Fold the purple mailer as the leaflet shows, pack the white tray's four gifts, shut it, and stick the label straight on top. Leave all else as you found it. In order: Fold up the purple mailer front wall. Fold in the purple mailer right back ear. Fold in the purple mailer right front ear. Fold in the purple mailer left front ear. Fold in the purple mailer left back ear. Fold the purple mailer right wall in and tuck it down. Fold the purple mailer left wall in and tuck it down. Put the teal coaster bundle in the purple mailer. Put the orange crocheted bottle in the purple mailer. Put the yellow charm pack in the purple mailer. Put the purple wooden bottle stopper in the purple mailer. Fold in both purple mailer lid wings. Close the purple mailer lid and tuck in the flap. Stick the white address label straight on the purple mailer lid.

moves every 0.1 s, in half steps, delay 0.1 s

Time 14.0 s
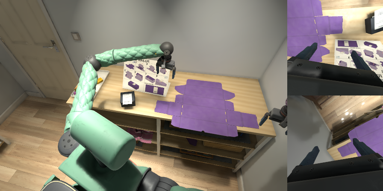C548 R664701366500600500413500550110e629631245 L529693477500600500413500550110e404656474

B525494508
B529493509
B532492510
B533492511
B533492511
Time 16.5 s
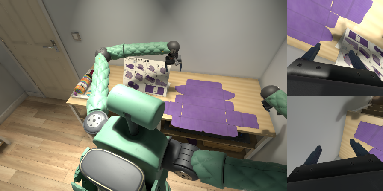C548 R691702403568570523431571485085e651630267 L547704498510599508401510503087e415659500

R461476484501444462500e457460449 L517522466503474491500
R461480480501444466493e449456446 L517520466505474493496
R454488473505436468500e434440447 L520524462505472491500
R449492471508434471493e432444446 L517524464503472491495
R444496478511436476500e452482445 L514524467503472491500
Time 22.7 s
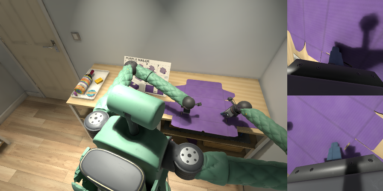C548 R636765437471587541581499558000e670685293 L571765454512588546478547415000e463689497

R512506483499498502500 L511506481500498500500
R519506475 L518504473
R522506474498498499500 L521504469
R519506475 L521506471497498501500
R516506478 L518504474
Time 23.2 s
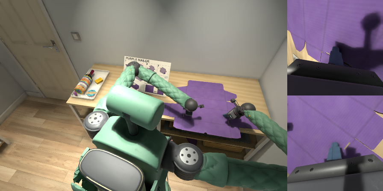C548 R641765432470586541581500559000e669685288 L575766448511588547479548415000e470690495

L510504484
R500506494
hold
hold
R506472513503490499500e506492519 L501468485501500498510
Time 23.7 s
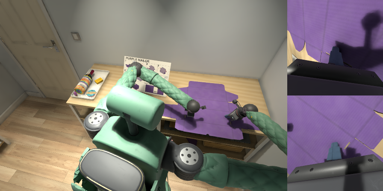C548 R642765430470586541581500559000e668685286 L576766446510588546480548414000e472691494

R516440533507480498500e508486532 L504438465503500497515
R533428569518464496500e511490563 L508438429508500496500
R545442595525450494500e515496595 L512462396511500498513e590482462
R555452613529440496500e515502618 L516474376516502497500e620448443
R558454616531438496500e509508629 L517478374517500495511e630420427
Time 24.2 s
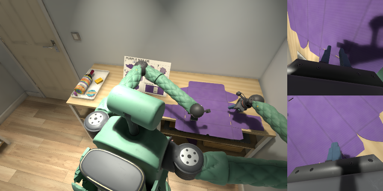C548 R652752449458581542555486582000e671683302 L580755426513584553480555419027e489681487

R554458611532440494500e504514633 L514484378517500495500e631402411
R550460609532442494500e498522642 L513492381514500496507e623428404
R543468611532442494500e490528658 L511504387514500496500
R537478617532440494500e479534673 L511524398514500496504
R529494610530442494500e466538673 L514540448523500495500
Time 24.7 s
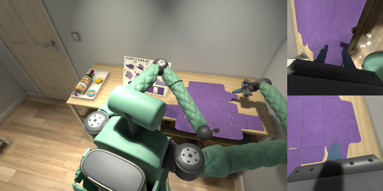C548 R666744479439571535505460591000e670688338 L584756397515575565483567427049e520668464

R522500605529444496500e453536681 L515546493531500492500
R517508595525450494500 L510544519528500493500
R513506583523458495500 L507532528519500494500
R510504574521462495500 L505524534514500496500
R506504549514474496500 L506524536509500499500
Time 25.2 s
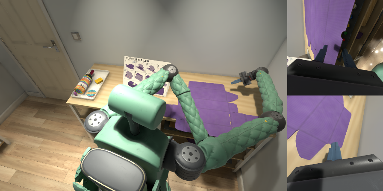C548 R672745504428566522467441573000e656694377 L587766400518559579487581443049e529669453

R500500519506488496500 L508526537504500499508
R501498498 L505528527
R500496494501500498500 L502526507500500500509
R496512501 L499524497
R490536509 L496520499
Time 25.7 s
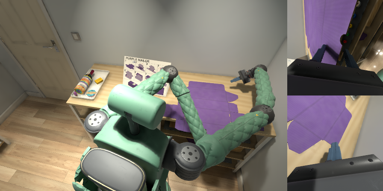C548 R672746507428567520462439570000e653695383 L589773406518557580487582445059e529672454

R488554517 L496514501
R490558517 L496508501498500499500
R481550517
R469538515
R455524514
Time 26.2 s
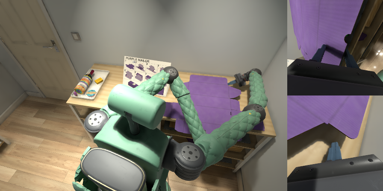C548 R668761512428567519462439570000e648702390 L589775406519556580487583445059e530673453

R445508512 L498500499497500501493
R455498507e488506517 L498496499
R476494502 L498486499498500499483
L497478501
L499476508497500501481
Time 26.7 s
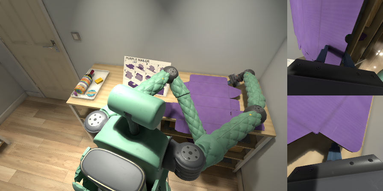C548 R660762514428567520462439570000e649702388 L589773406519556580487583445041e529672454

L499472508
L499472510497500501490
R496498499 L499466508497500501490
L498456506498500499490
R496484494 L500456506496500499490
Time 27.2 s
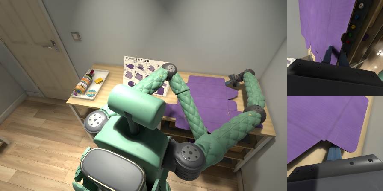C548 R660763514428567519462439570000e649702388 L589764407519556581487583445018e527666455

R496468492 L500458511497500501491
R496450488 L500466511490500505493
R493436483 L500476511476500506494
R493424478 L500484513466500507500
R488418474 L500486513461502509500
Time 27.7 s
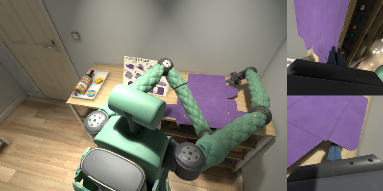C548 R660750511428567520462439570000e654696381 L590757410517566573486575435005e519662463

R492434476 L501488509468502508500
R495468485
L500500500493502502490
hold
hold
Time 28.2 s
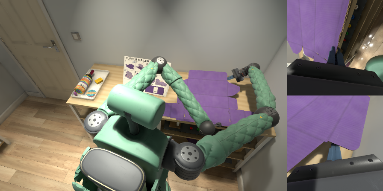C548 R659742508428567520462439570000e656693377 L590755412515575565484566427003e513663469

R484472490496502501500 L498500499495500502500
R468432478488504504500e503474499 L501494504495496502500
R461402454481510506500e517456470 L500492506495496502500
R470398430477518505500
R479408410475524506500
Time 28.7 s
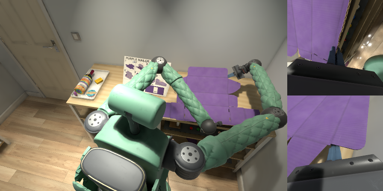C548 R653727499428567517470447579000e662684366 L590754413512576564487565425003e512664469

R482412400473524505500
R479432393472524507500
R473448384472524507500e525482399
R472470375472526507500e523484389
R471488373472524507500
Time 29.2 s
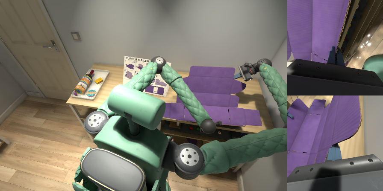C548 R649710471428567517492468594000e670676336 L590754413512577563487564424003e512664470

R472512375472526507500
R473532380471526509500
R474552389471526509500e501516407
R475568398470524506500
R476582407477520505500
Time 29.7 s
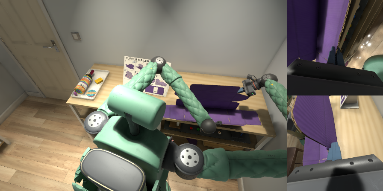C548 R643720441428567517516493598000e671679306 L590754413513576563486565425003e512664470

R480592412486514504500
R486570438493506502500
R494534470
R501486515
R507440551 L498498499497498503500
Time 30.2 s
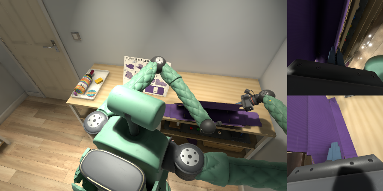C548 R640733429427567517523500597000e670683295 L590754413514576564486565426003e512663470

R512408579e508474584 L498494506485498505500
R515398590 L499486515464498511500
R514404596 L500482523449498512500
R513418600 L499484527447498513500
R517442606 L501488526447498513500
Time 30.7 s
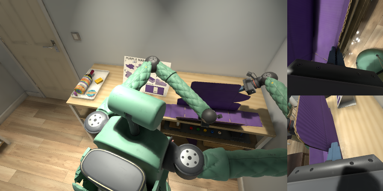C548 R645711452427567516522501597000e671676317 L591752417509592538482539410003e498670481

R525468615e490482636 L503490527447498513500
R540496614 L504492529445500512500
R562518601 L503496529445500512500
R585530560499506496500 L503500529445498512500
R597526513498514493500 L503504527447498513500
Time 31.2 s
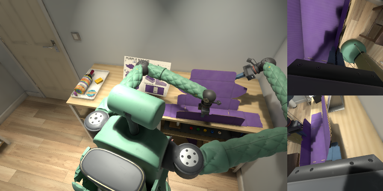C548 R658711478428567516523501597000e668674344 L593750425499600492480492402003e483687490

R596522462498524489500e505506474 L503506527447498511500
R578526424496532486500e513502422 L502508524447500511500
R550546407496534486500e515510399 L502512524445500510500
R525576413497530490500 L502514524445498510500
R508594429496526492500 L501512522459498507500
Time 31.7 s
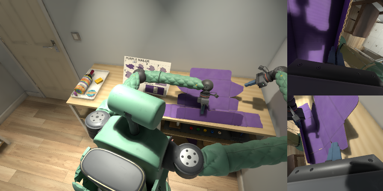C548 R676723462441574531547500588000e671676322 L594752432489584447484446417003e477708490

R503596437496524494500 L498508512480498503500
R499572449497518497500
R499536468501510498500
R496510486501504498500
hold
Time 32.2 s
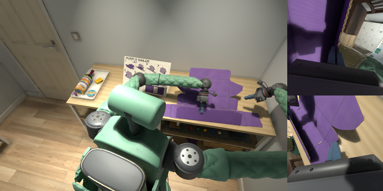C548 R677739451448577538559500581000e671681308 L594753433488579440485439422003e476712490

hold
R497496501
L499498497e514488496
Le515466501
Le516450503
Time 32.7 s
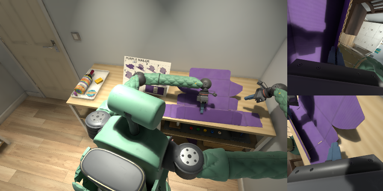C548 R677739451448577538559500581000e671681308 L594754433489579440485439422003e476708490

Le518448502
Le519450500
hold
hold
hold
